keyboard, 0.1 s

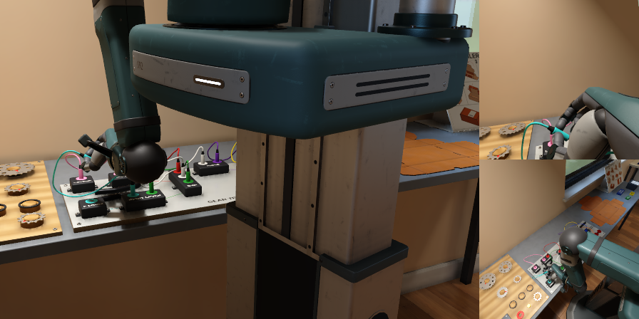R -313 314 957, -77 53 34, 13 -39 91, 0, tips 16 36 105, 19 54 107, 6 46 63. Base. Camera 426, 1 31 95, 100 -2 0

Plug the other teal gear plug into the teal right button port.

-
